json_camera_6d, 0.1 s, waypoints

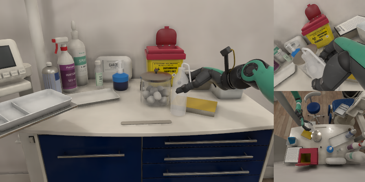R 170 -18 770, -83 38 40, 28 -35 90, 52, tips 21 21 153, 30 93 154, 5 94 155. Camera 388, -1 -93 -37
{"arm": {"position": [0.170, -0.018, 0.770], "rotation": [-0.483, -0.856, -0.185, 0.275, -0.349, 0.896], "gripper": 0.052, "thumb": [0.021, 0.021, 0.153], "index": [0.030, 0.093, 0.154], "middle": [0.005, 0.094, 0.155]}}

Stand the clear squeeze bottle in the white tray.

{"arm": {"position": [0.132, -0.057, 0.755], "rotation": [-0.484, -0.854, -0.189, 0.274, -0.353, 0.894], "gripper": 0.038, "thumb": [0.024, 0.051, 0.146], "index": [0.030, 0.073, 0.150], "middle": [0.006, 0.082, 0.152]}}
